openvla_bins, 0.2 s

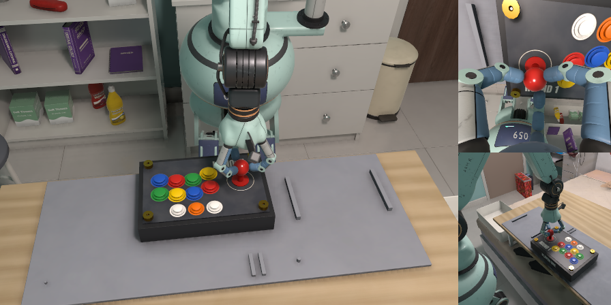R 26 30 966, -1 71 70, -95 -22 22, 32, tips 0 -24 132, 22 9 132, -17 18 132. Base. Camera 1583, 1 -71 -70

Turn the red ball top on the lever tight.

128 113 114 128 128 128 105 128 120 135 139 136 140 115 133 139 128 128 128
